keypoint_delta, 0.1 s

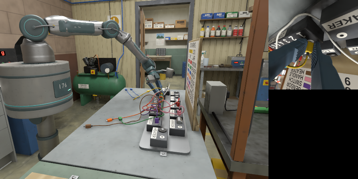R 182 311 1065, 32 73 -60, 90 -4 43, 15. Base. Camera 1237, 0 25 97, 100 2 0

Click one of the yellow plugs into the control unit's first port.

R499513496514500508486502495 B500500500
